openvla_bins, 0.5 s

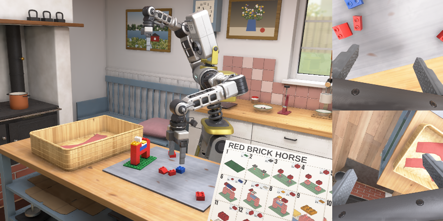R -107 -374 1817, -3 97 24, 5 24 -97, 110. L 43 190 1257, -4 97 24, 39 24 -89, 91. Base. Camera 618, 3 -97 -24

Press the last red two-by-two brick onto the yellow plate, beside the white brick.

128 128 128 128 128 128 255 184 175 78 126 187 143 212 128 128 128
